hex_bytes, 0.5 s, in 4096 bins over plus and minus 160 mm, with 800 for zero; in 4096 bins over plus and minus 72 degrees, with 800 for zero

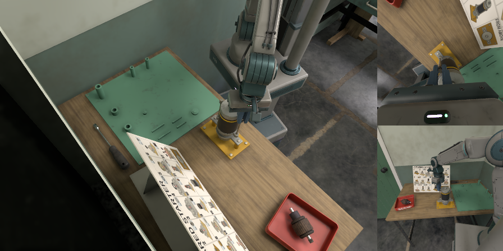R 175 726 464, 0 100 0, -100 0 -6, 9. Camera 910, 1 86 52, 100 -1 0

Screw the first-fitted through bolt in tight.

7F77CE8017FE8014AAC82
